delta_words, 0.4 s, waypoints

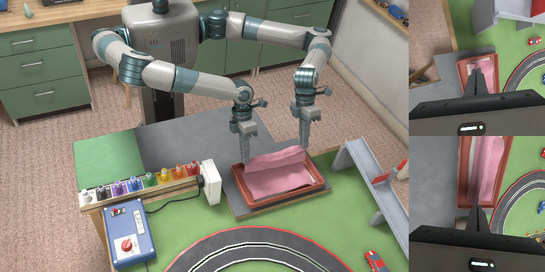R 160 1016 793, 12 93 -35, 30 -37 -88, 2. L 386 1018 871, 12 93 -34, 31 -36 -88, 2. Camera 1130, 1 75 66, 100 -1 0

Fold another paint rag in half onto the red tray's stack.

R right 10 down 2 near 29 cw 1 close 1 L right 11 down 2 near 29 tipnear 1 close 1
